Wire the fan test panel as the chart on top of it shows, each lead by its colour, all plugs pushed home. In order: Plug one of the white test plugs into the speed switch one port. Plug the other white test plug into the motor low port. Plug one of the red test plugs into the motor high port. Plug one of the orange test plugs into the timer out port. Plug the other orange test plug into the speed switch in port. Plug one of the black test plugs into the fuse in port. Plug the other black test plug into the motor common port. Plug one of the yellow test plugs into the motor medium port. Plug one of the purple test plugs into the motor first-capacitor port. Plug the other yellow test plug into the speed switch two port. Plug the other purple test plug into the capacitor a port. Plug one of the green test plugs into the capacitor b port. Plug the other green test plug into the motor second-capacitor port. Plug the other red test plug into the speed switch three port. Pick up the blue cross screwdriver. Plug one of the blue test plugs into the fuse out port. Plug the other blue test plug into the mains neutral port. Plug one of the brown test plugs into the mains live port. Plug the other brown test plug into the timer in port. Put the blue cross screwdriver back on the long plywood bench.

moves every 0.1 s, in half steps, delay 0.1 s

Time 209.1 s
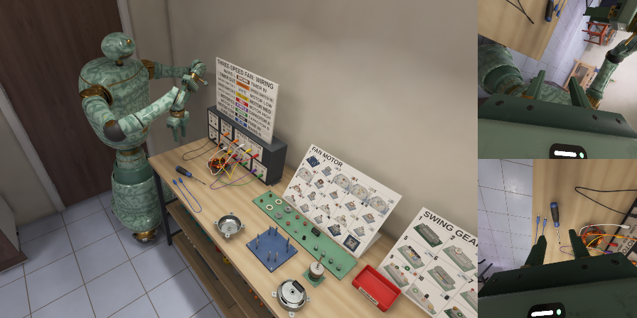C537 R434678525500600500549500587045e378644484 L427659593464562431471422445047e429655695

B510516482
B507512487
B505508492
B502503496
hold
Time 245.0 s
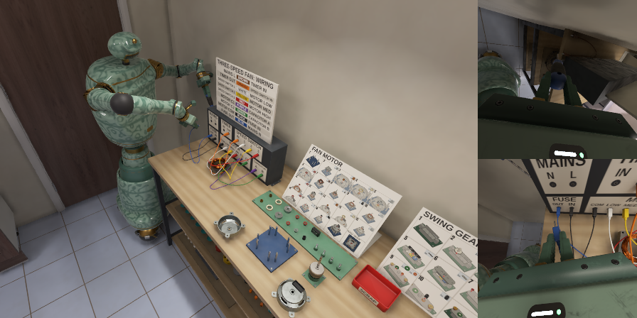C537 R445692581538577551579500439011e385620498 L455686666533585458553447434024e392668737

R529496545501536498500e541512544
R542498551501526498500e546514556
R537500542501514498500
R525500527
R514498511
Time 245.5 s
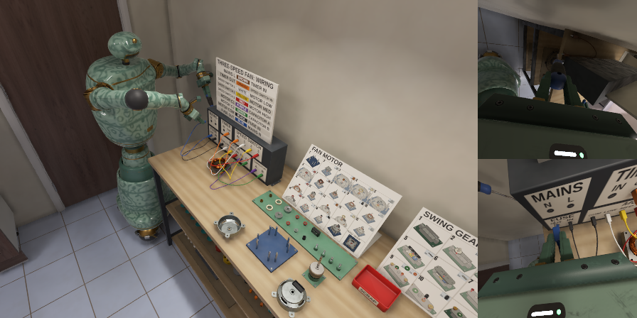C537 R454691593550577540562500422011e396621511 L455686666533585458553447434024e392668737

R508498506
R505500504
hold
hold
hold
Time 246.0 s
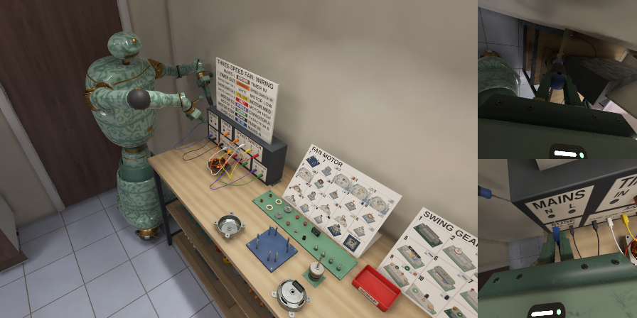C537 R456691595550576540563500422011e397622513 L455686666533585458553447434024e392669737

hold
hold
hold
R499500502
R502510510
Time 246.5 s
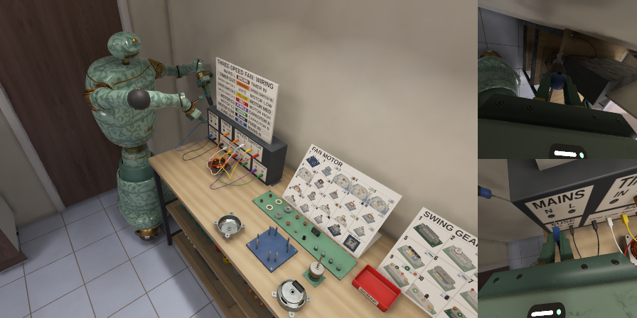C537 R456691595550576540563500422011e397622513 L455686666533585458553447434024e392669737

R507518519501500498500
R511512519
R513504515501500498500
R514500513
R514498513
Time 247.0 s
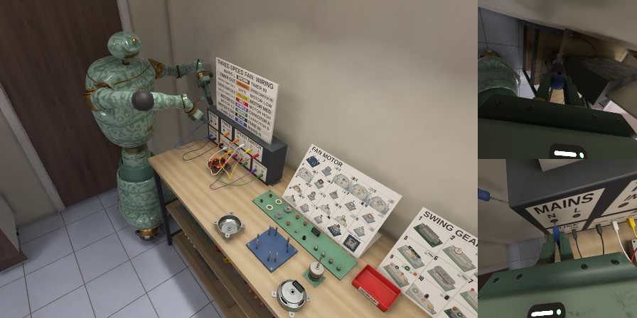C537 R458694599551576541562500422011e400625516 L455686666533585458553447434024e392669737

R509498509
hold
hold
hold
R509500509
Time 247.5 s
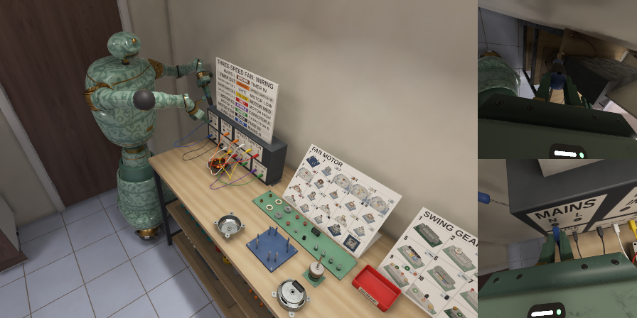C537 R460694600551576540562500422011e401625518 L455685665533585458553447434024e392669736

R515502514
R517504515
R518506513
hold
hold
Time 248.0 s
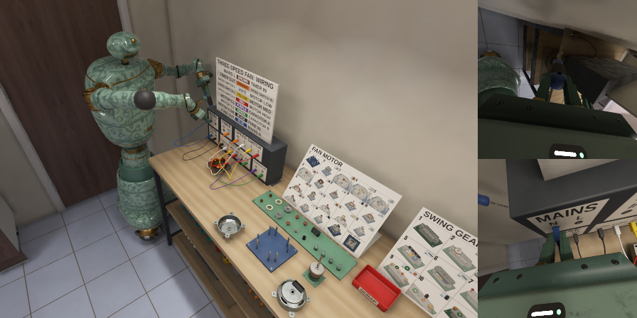C537 R461694601551576540562500422011e402625520 L455685665533585458552447433024e392669736

R506502505
R502500501
R500498500
hold
hold
R501498503503500499511 L487492476503514493500
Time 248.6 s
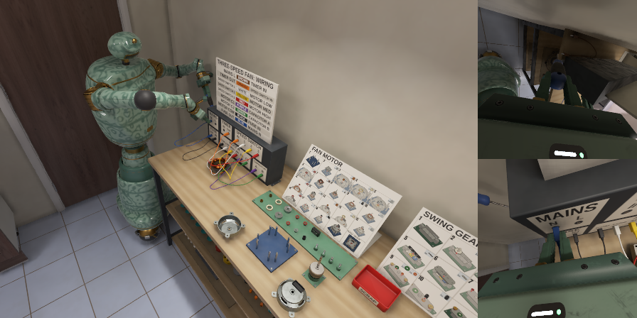C537 R461694601551576541562500422011e402625519 L455686666533585458553447434024e392669737

R502498501504502497500 L477484451507532486500
L470476437507548481500
R498500499 L467470431503558479500
L467466431501562480500e538466494
L468464429499564479500e547476485
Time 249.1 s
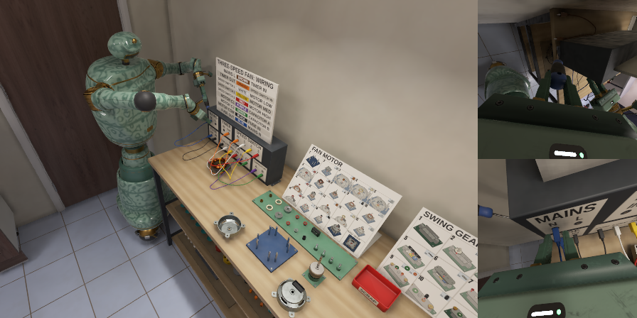C537 R461694601552575541562500421022e401626519 L449681653528583452521446419024e398661737

L468462429497562479500e553504472
R497496496 L468462427495562478500e561534456
R486478487 L469466425493562477500e569548440
R473458474500498500505 L472472424493562479500e569548431
R464446454499494502500 L476478424493560479500e565544425
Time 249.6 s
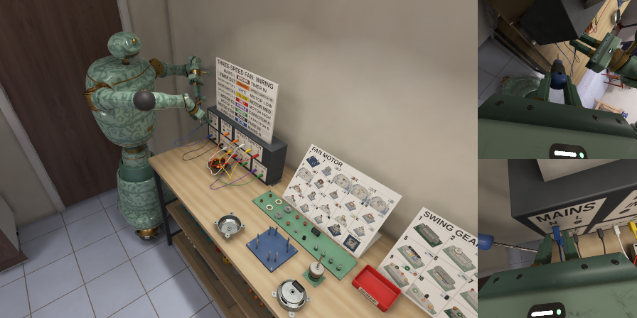C537 R460694600552575541562500421022e400625517 L442673636514578439468446422024e413664727

R460442436499488502508 L479484423491558478500e557544419
R458444426499482502500 L481494424489558477500e548546414
R457448424498480504508 L484500423486558478500
R447450430498478504500 L484506423485556480500
R435448442498476504508 L485508424485556480500
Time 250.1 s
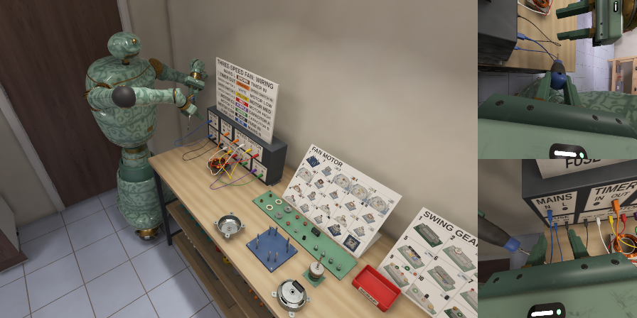C537 R449678583546576546570500429043e385614501 L436669612489572431419453465024e428676704

R421448457496476503500 L485510424483556481500e517538404
R413454478496478503505 L487508425481554480500e511536403
R421476507498480504500 L487506434481550480500e506524414
R439502530499482502500 L489502448482542482500e502514430
R475532543 L495500473489524490500
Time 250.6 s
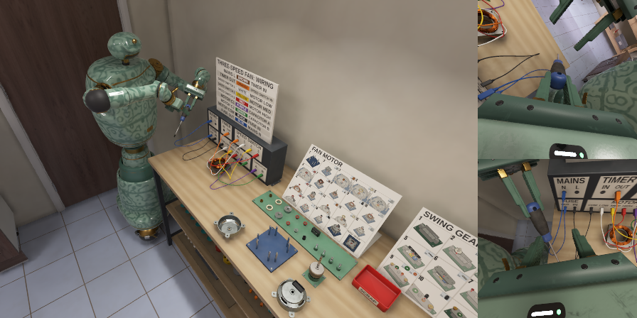C537 R429666574535577553583500444056e367613488 L432672592465565433407469519024e433685679

R507552546 L499500493
R519552540e551508531
R517540530e540504528 L499498502
R508522515500500500500
R502508505500500500460
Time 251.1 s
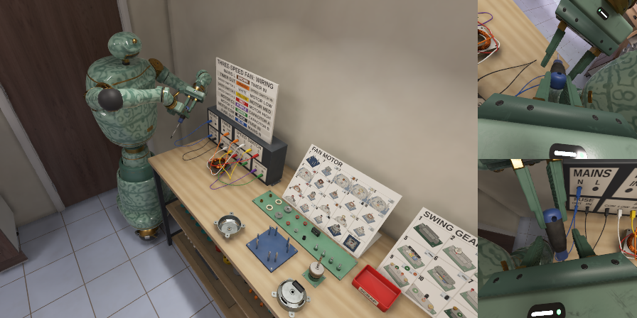C537 R429678584532578554586500448056e378614494 L431672588460564434408474530024e433685674

R502502501500500500460
R500500500500500500460
hold
hold
hold
L497498501500500500524
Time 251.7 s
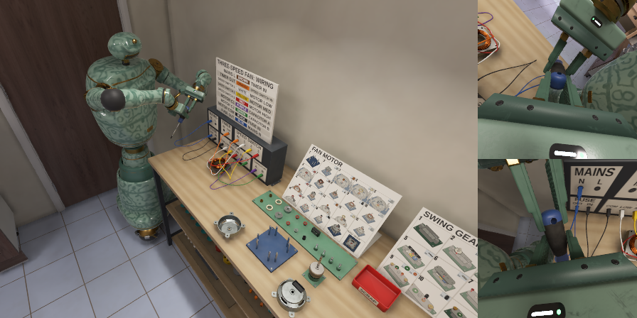C537 R429679585532578554586500449033e379615495 L431672588460564434408474530024e434685674

hold
L500500500
L500500500
L506490512
L515474529
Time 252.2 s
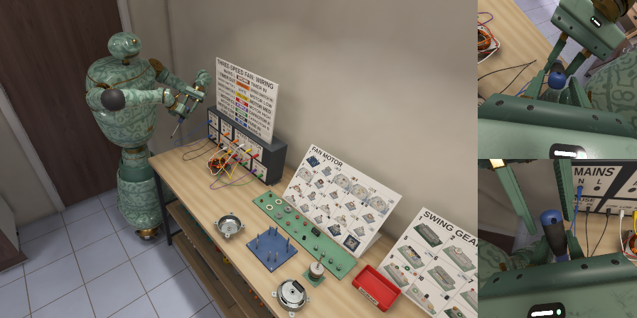C537 R429679585532578554586501448033e379615495 L431672588460564434408474530048e434685674

L526468552501496498500
L532474576504488495497e500474569
R495498487497500501500 L530492590507478495500e483486585
R491494458492498503500 L523520595510472494497e465500596
R487492430488494507500 L518536595511470492495e449508597
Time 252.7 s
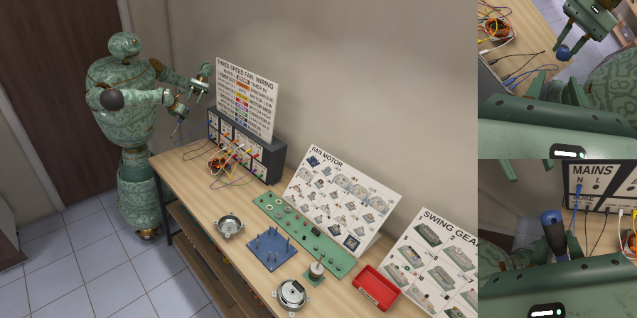C537 R429679583532579553586500449033e378615494 L439667607471567432404476517044e434680689

R482490409481492511500 L517542595512470493500e439506595
R479486397479492512500 L517544595512470493497e433504590
R478486394478492514500 L518546597514468494500e428502585
R480488395476490513500 L529552587514468494497e431506565
R480488393476490513500 L546560571514468494500e442516537
